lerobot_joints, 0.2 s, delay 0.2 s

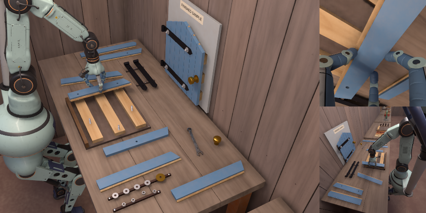R joints 7 -5 134 -2 40 -96, 294 -46 74, 2 -4 -100, -1 100 -4, 54, tips 0 -41 147, 26 19 145, -26 19 146. Torso joints 207. Base. Camera -29 -1363 1070, 35 68 -65, 89 -45 2
{"j1.pos": 6.8, "j2.pos": -5.1, "j3.pos": 133.8, "j4.pos": -1.7, "j5.pos": 39.6, "j6.pos": -95.7, "grip.pos": 38, "thumb_x.pos": 0.0, "thumb_y.pos": -40.6, "thumb_z.pos": 146.9, "index_x.pos": 25.8, "index_y.pos": 18.7, "index_z.pos": 145.2, "middle_x.pos": -26.3, "middle_y.pos": 18.6, "middle_z.pos": 145.9, "t1.pos": 207.2, "forward.pos": 0.0, "left.pos": 0.0, "turn_left.pos": 0.0}

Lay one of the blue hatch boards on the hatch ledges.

{"j1.pos": 6.7, "j2.pos": -2.5, "j3.pos": 135.3, "j4.pos": -1.9, "j5.pos": 35.4, "j6.pos": -95.3, "grip.pos": 28, "thumb_x.pos": 0.0, "thumb_y.pos": -29.9, "thumb_z.pos": 144.7, "index_x.pos": 22.5, "index_y.pos": 13.4, "index_z.pos": 143.6, "middle_x.pos": -21.7, "middle_y.pos": 12.5, "middle_z.pos": 144.2, "t1.pos": 207.2, "forward.pos": -0.1, "left.pos": -0.2, "turn_left.pos": 0.0}
